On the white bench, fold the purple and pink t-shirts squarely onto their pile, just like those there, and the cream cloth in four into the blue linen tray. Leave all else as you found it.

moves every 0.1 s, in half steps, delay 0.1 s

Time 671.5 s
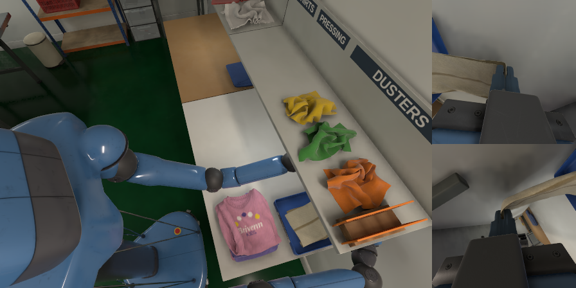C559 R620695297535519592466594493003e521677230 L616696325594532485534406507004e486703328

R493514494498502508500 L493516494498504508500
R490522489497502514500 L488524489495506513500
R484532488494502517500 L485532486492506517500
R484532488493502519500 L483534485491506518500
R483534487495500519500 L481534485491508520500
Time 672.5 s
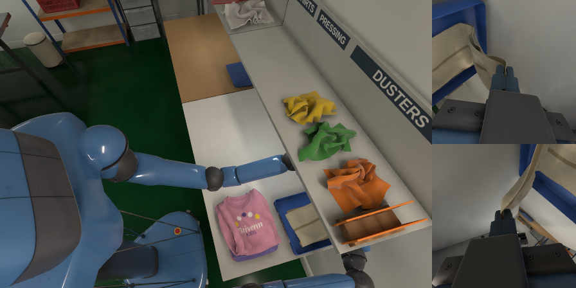C559 R612710291529536589439579487003e516688228 L609711319578555471561422513004e487703329

R480526489495500521500 L479528486491504518500
R480526489495500521500 L478526488491502520500
R478526488493500521500 L478526488493504521500
R478526488493500521500 L478524488493504521500
R478522488495500519500 L476524488491504520500
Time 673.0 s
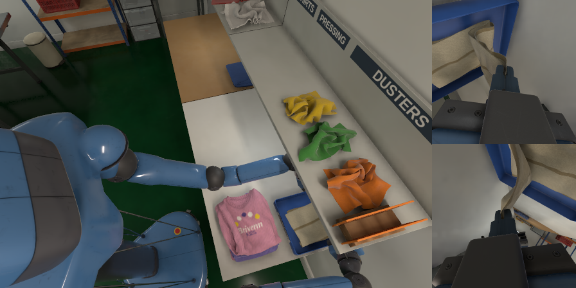C559 R607717288521546586425564484003e515690227 L603719315565567464575436517004e487702329

R480520491496500517500 L478522490491504518500
R482518491496500517500 L480520491492502517500
R485514492497500514500 L483512494495502513500
R489508493496500509500 L489510495498502510500
R495504497 L495504497
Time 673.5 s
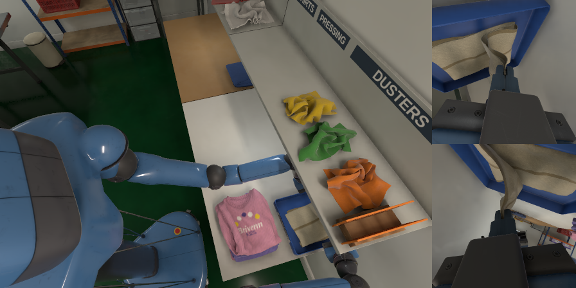C559 R602722286513551585416551482003e515692226 L598725313553573458584449518004e489700330

hold
hold
hold
hold
hold
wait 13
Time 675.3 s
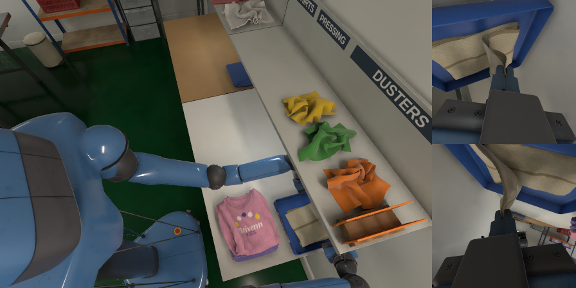C559 R602723285513552584415550482003e515692226 L597725313553574458584450518005e489700329

hold
hold
hold
hold
hold
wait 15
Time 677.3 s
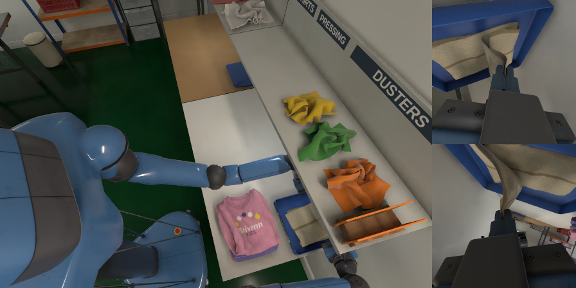C559 R602723286513552584415550482003e515692226 L597725312553574458585450518004e489700330

hold
hold
hold
R495502497 L495504497
R492508492500502502500 L489508493500500502500
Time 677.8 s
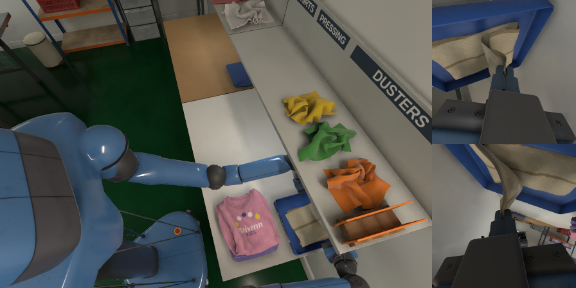C559 R602723286513552584415550482003e515692226 L597725312553574458585450518004e489700330

R486514488497502503500 L484514490499500504500
R485514486497502503500 L481520487500500506500
R483516485497502503500 L479522484500498506500
R483516485495500503500 L479520484500498506500
R481518485495500505500 L477520486500500506500
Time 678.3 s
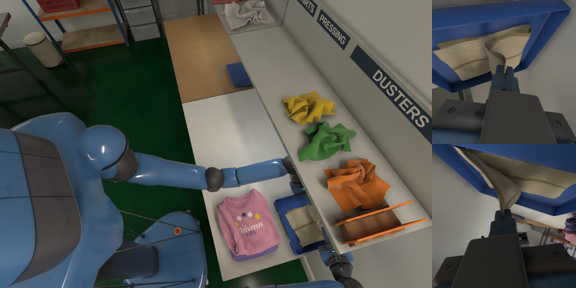C559 R598726283513554583414548482003e511698225 L593729310550576458586454519004e486704328

R481516485497502503500 L477520486500500506500
R481516487497502503500 L479522486500500506500
R481516487495502505500 L478522488500498506500
R483516487495502505500 L476520488500498506500
R481516487495502505500 L476520488502500507500
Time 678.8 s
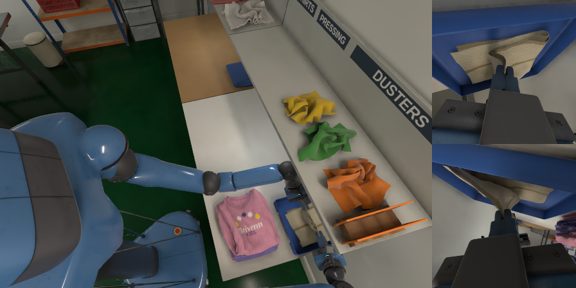C559 R593731279512558581412543481003e507704223 L587736306546579459589459520004e482708326

R481514487493502502500 L478520488502500507500
R479516486493502502500 L476520488500500506500
R480514489495502503500 L478520490500498506500
R483512492495502503500 L482516491501498504500
R487508493497500503500 L485512494501500504500
